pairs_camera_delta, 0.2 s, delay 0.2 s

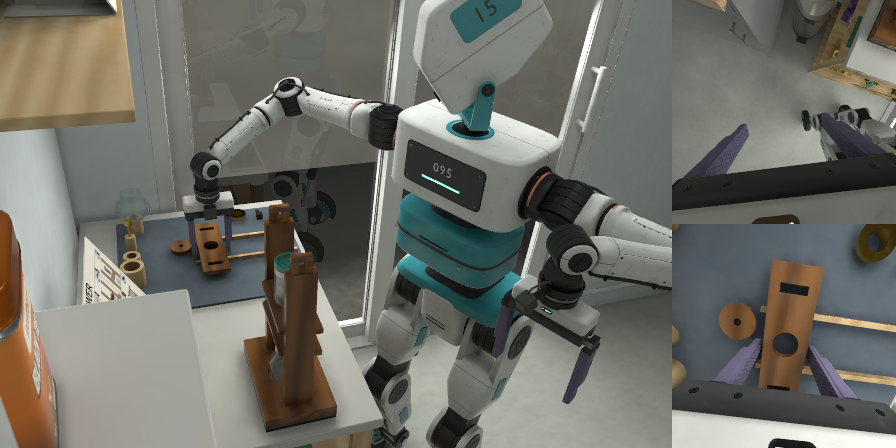R -348 68 1720, -5 84 55, 95 -12 28, 81. L 341 255 1066, -5 84 54, -69 -42 58, 128. Base. Camera 1042, 5 -84 -54

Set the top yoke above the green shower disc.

R: position x=+0 y=-1 z=+0 rotation rx=+0.0 ry=+0.0 rz=+0.1 grip=-40 | L: position x=+0 y=+0 z=+0 | base forward=+0 left=+0 turn_left=+0.0
